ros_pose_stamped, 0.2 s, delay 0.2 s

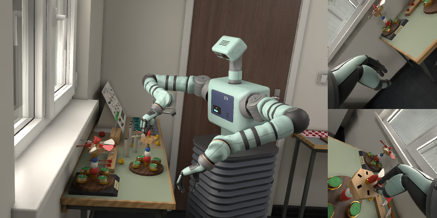R 473 -95 180, 17 -1 -99, 95 28 16, 0, tips 13 29 104, 16 46 106, 5 38 52. L 499 377 113, 0 0 -100, -91 42 0, 19, tips 13 -24 105, 20 -55 105, 5 -55 105. Base. Camera 1144 1347 689, -46 -86 -23, -89 45 9
right_pose: {position: {x: 0.4731, y: -0.0951, z: 0.1800}, orientation: {x: 0.599, y: 0.796, z: 0.047, w: 0.070}}
right_gripper: {position: 0.0000}
right_thumb: {thumb_x: 0.0134, thumb_y: 0.0294, thumb_z: 0.1042}
right_index: {index_x: 0.0157, index_y: 0.0455, index_z: 0.1059}
right_middle: {middle_x: 0.0053, middle_y: 0.0376, middle_z: 0.0523}
left_pose: {position: {x: 0.4991, y: 0.3768, z: 0.1134}, orientation: {x: -0.536, y: 0.844, z: 0.001, w: 0.003}}
left_gripper: {position: 0.0188}
left_thumb: {thumb_x: 0.0128, thumb_y: -0.0237, thumb_z: 0.1048}
left_index: {index_x: 0.0198, index_y: -0.0554, index_z: 0.1054}
left_middle: {middle_x: 0.0055, middle_y: -0.0549, middle_z: 0.1052}
base: {forward: 0.0000, left: 0.0000, turn_left: 0.000}

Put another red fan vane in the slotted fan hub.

right_pose: {position: {x: 0.4732, y: -0.0952, z: 0.1800}, orientation: {x: 0.599, y: 0.796, z: 0.046, w: 0.070}}
right_gripper: {position: 0.0068}
right_thumb: {thumb_x: 0.0130, thumb_y: 0.0251, thumb_z: 0.1041}
right_index: {index_x: 0.0137, index_y: 0.0528, index_z: 0.1048}
right_middle: {middle_x: 0.0053, middle_y: 0.0355, middle_z: 0.0583}
left_pose: {position: {x: 0.4992, y: 0.3766, z: 0.1134}, orientation: {x: -0.535, y: 0.845, z: 0.001, w: 0.002}}
left_gripper: {position: 0.0189}
left_thumb: {thumb_x: 0.0130, thumb_y: -0.0237, thumb_z: 0.1048}
left_index: {index_x: 0.0198, index_y: -0.0555, index_z: 0.1056}
left_middle: {middle_x: 0.0055, middle_y: -0.0551, middle_z: 0.1055}
